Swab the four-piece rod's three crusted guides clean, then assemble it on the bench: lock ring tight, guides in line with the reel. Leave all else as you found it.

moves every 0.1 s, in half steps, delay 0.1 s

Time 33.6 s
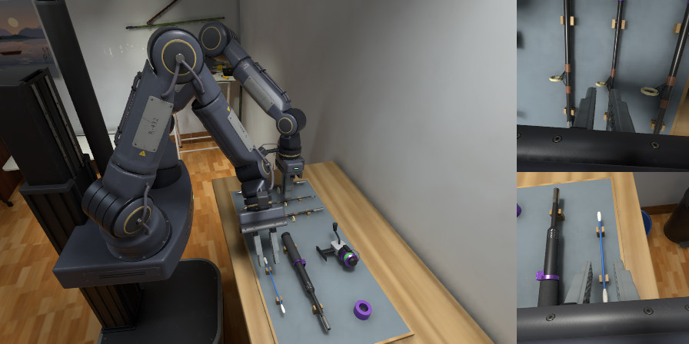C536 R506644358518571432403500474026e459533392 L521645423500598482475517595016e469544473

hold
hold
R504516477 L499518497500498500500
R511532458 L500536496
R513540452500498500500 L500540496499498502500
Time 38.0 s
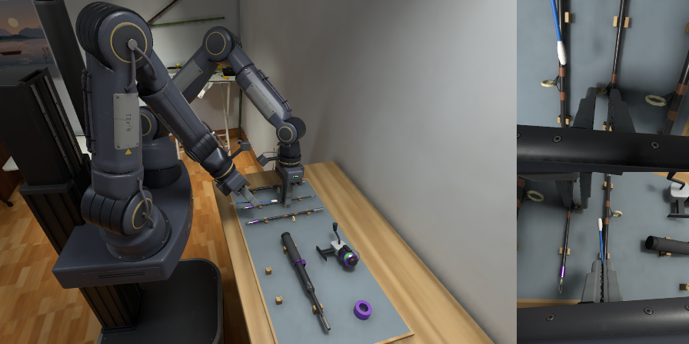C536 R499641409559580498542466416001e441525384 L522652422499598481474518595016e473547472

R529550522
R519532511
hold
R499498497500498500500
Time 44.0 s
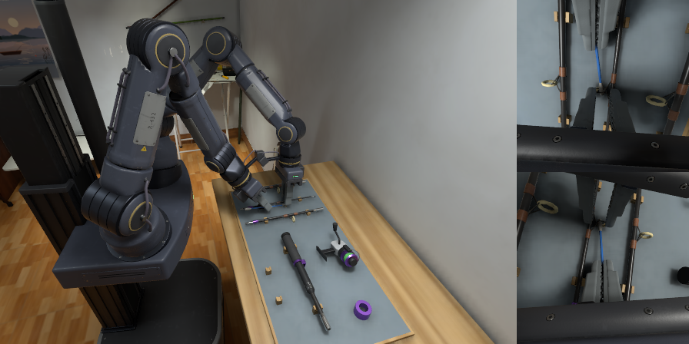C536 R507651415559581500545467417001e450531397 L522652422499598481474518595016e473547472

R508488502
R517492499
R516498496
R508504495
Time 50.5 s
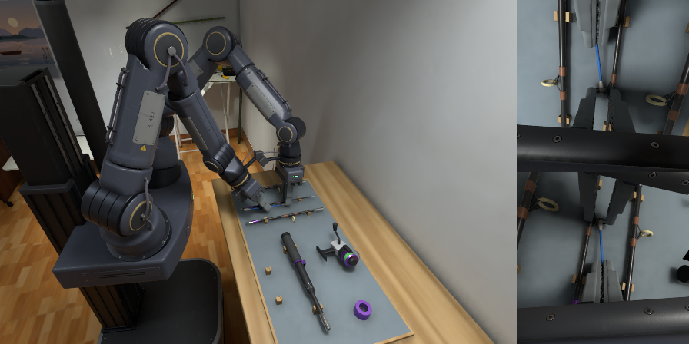C536 R507651414559581500546466418001e449531398 L522652422500598481474518595016e473547472

R500492500
R491490495
R481490489
R482494491
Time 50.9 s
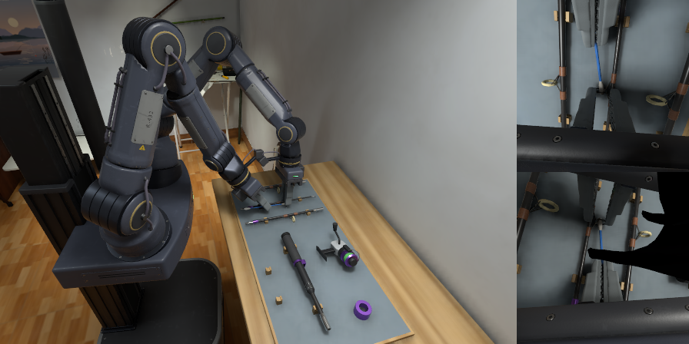C536 R506650414559581500546467418001e447530396 L522652422500598481474518595016e473547472

hold
hold
hold
R494476499 L495490501
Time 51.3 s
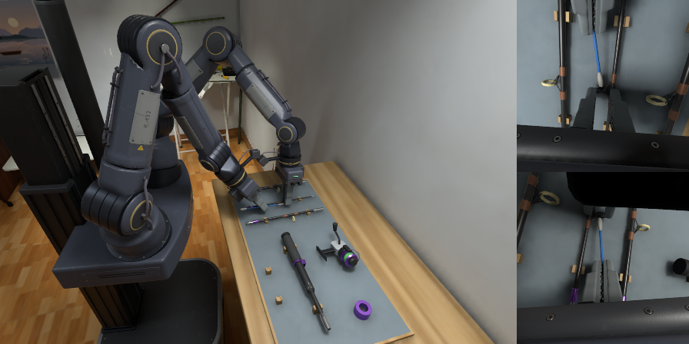C536 R505650413559581500546467418001e447530395 L522652422500598481474518595016e473547472

R486456503 L495472504502500501510
R478460533 L491458518e479482523
R475478562 L487460537
R479494574 L484476558503500499500
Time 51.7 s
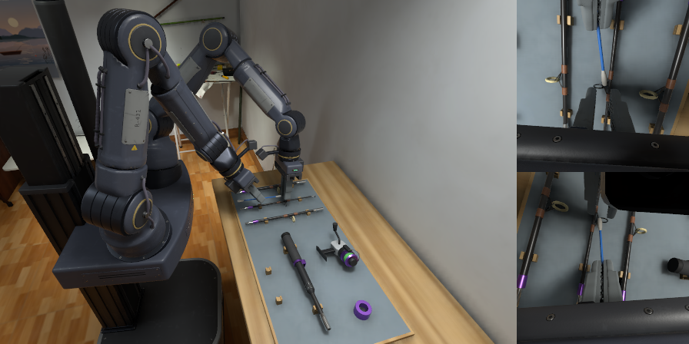C536 R502643417559581500546467418001e441527391 L521646425499598482474518595019e470545474

R483508564 L482490566
R492526540 L482500561
R500536519e501524557 L486500547502500501500
R504526505e500518539 L491500527
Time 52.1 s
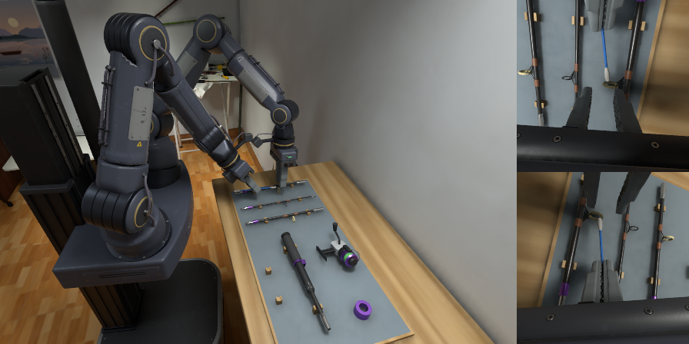C536 R500647429559581500546466418001e440530402 L517644438499599483474516595026e464541483

R500510500e500508516
Re501502503
hold
hold
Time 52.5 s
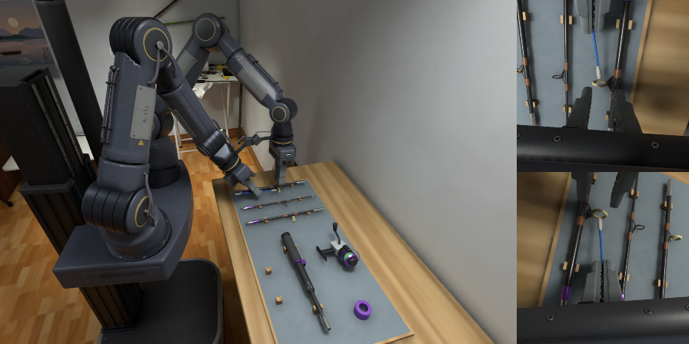C536 R500649429559581500546467418001e440531404 L517644439499599483474516595026e463541483

hold
hold
L498500496
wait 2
L498498499
hold
R500500500 L498506499
R502500501500502500500 L500524500
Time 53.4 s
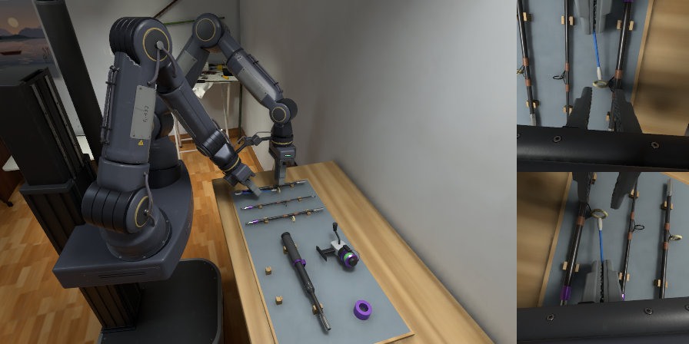C536 R500649429559581500546467418001e440531404 L517644439499599483474516595026e464541483

R504500500 L500534500
R506500501 L498532499
R510500503 L498520499
R513502505 L498510499
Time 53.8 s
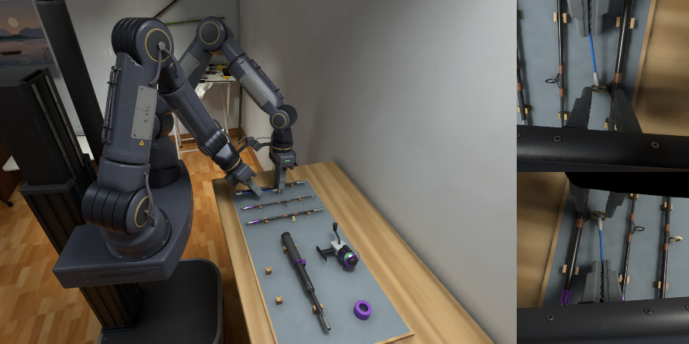C536 R501649429558581499546467417001e441532405 L517650439499599483474516595026e466543482

R515504502
R517504494
R512508491
R505516499
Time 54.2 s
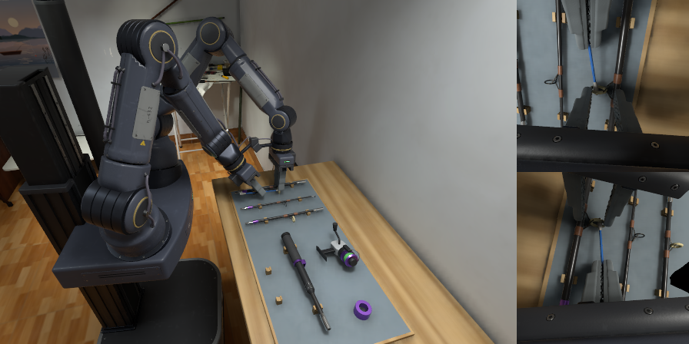C536 R504650430558581499546467418001e443533405 L517650439499599483474516595026e466543482

R492514509500500500500
R481502516
R479486515
R488474509
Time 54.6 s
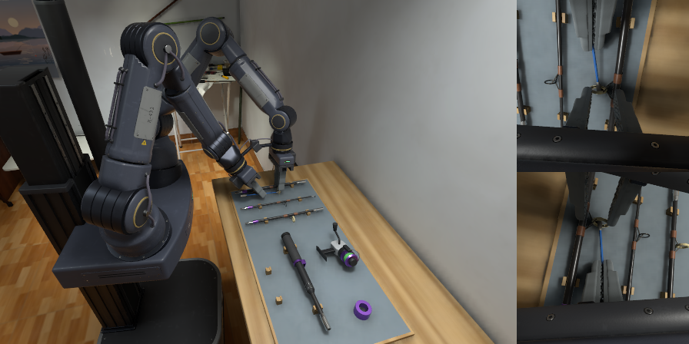C536 R503652431559581499545467417001e442534408 L517650439499599483474516595026e467543482

R500472500
R515480490
R521490485
R517506480
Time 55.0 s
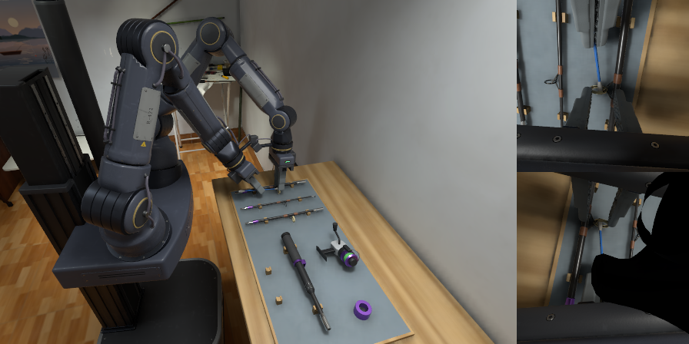C536 R503648431557582499546467418001e444532403 L517650439499599483474516595026e466543482

R503516483
R488520493
R480514507
R481502519
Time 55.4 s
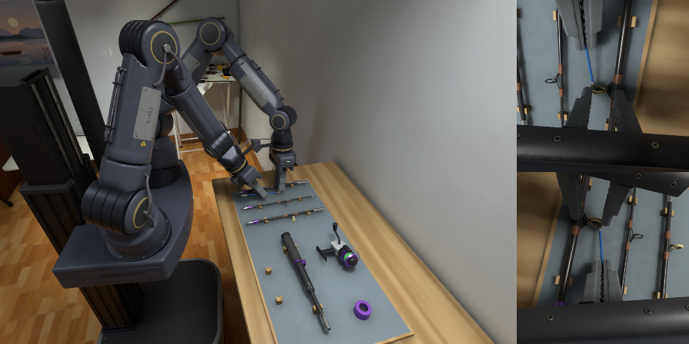C536 R504651429558581500546467418001e442533407 L517650439500599483474516595026e467543482

R491490523
R508480519
R515478507
R514480492
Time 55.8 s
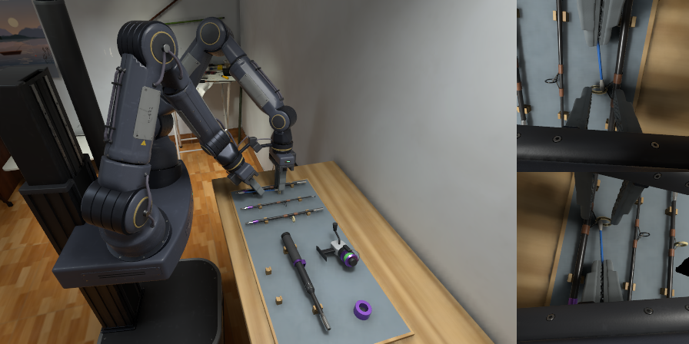C536 R503649432558581498545466417001e444533405 L517650439500599483474516595026e466543482

R508488479
R498500473
R490512478
R488520493
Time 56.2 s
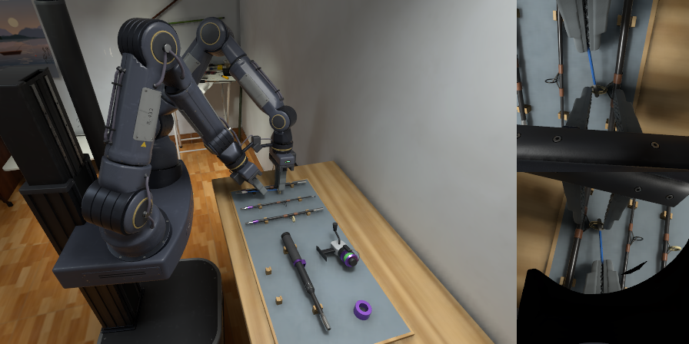C536 R504649429557582500547467418001e444532403 L517650439500599483474517595026e466543482

R495518513
R501508529
R503494530
R503480518
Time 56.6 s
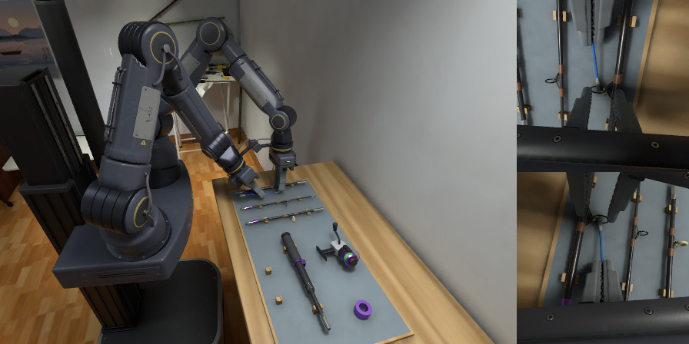C536 R504651432559581499545466417001e443534408 L517650439500599483474516595026e467543482

R497474501
R494476483
R495484474
R498502473
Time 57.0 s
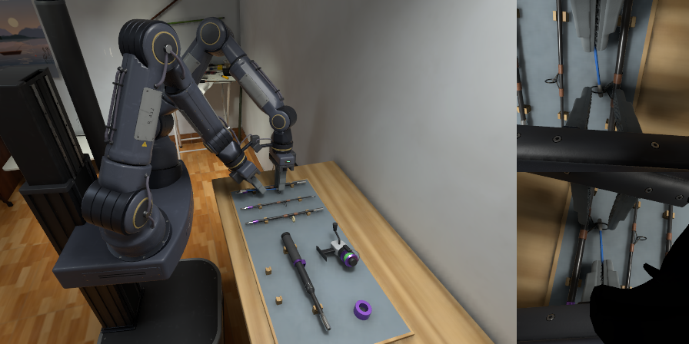C536 R503648430557582499546467418001e443531402 L517650439500599483474516595026e466543482

R503516483
R507524504
R508520519
R498508527
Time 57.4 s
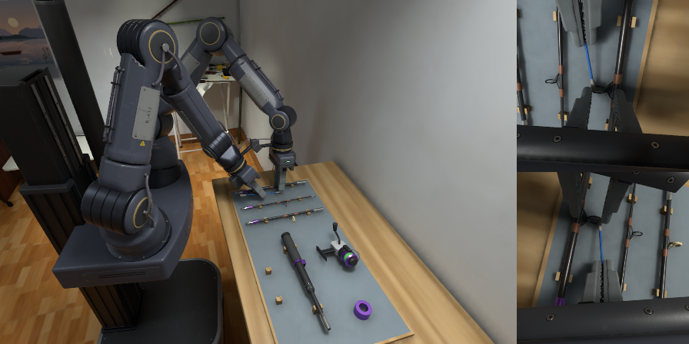C536 R504651429558581500546467418001e443533406 L517650439500599483474517595026e466543482

R489490522
R484474511
R487470495
R496476484
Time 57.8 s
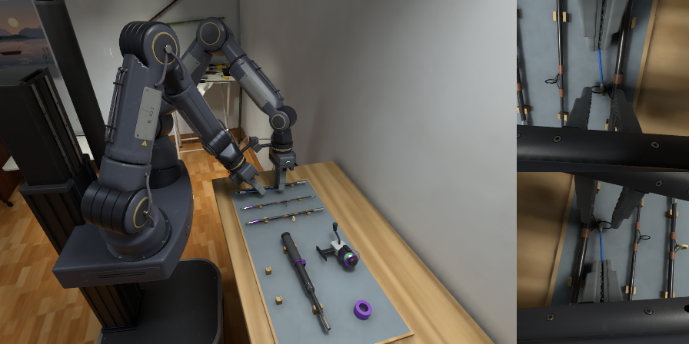C536 R503649432559581498545466417001e443532404 L517650439500599483474516595026e466543482

R508490479
R517508480
R515520490
R505526503
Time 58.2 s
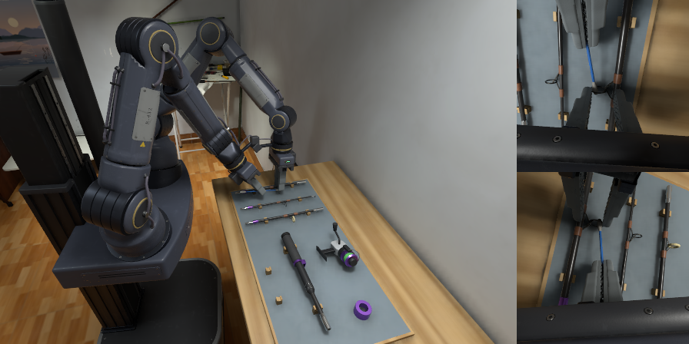C536 R504649429557582500547467418001e444532403 L517650439500599483474516595026e466543482

R493516512
R481502516
R478488517
R487476511
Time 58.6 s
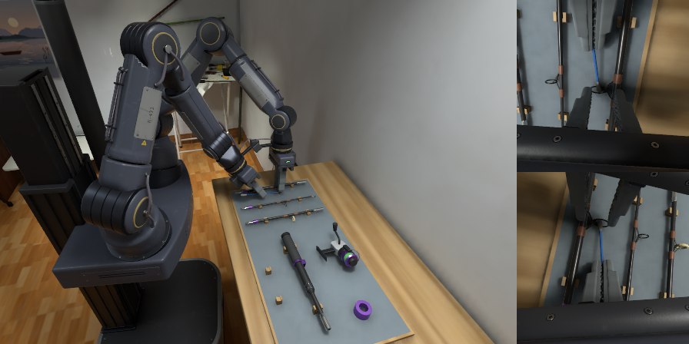C536 R504651431559581500545467417001e443534408 L517650439500599483474516595026e467543482

R500476500
R512486491
R513496489
R502506492
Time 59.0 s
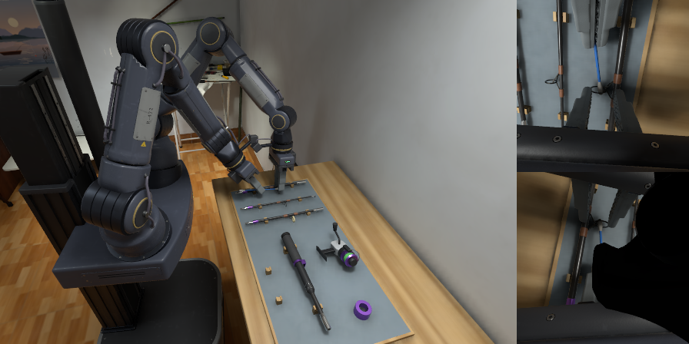C536 R504648431558582499546467418001e444532403 L517650439500599483474516595026e466543482

R487506495
R475500492
R476496490
hold
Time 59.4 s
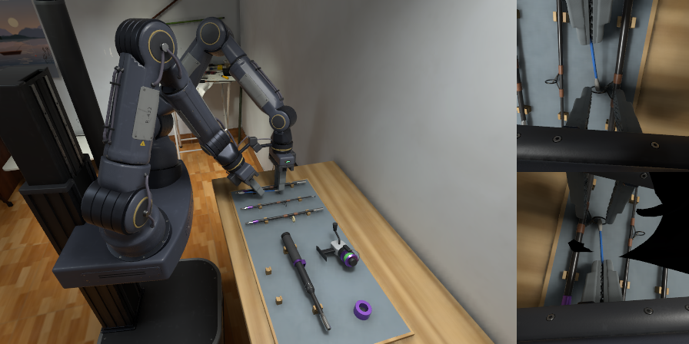C536 R501649429558581500546467418001e441531404 L517650439500599483474516595026e467543482

R497498498
hold
hold
R496476491 L497488498
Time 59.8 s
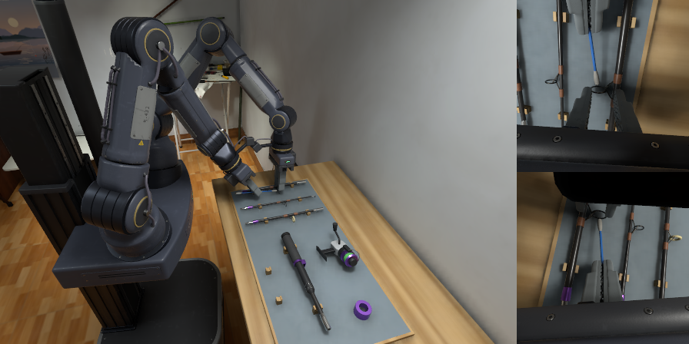C536 R500649429558581500546467418001e441531404 L517650439500599483474516595026e467543482

R496458476501498498500 L499468490500500500494
R503464444 L509464461
R518484411 L517478433
R529498389 L522492413502500501500
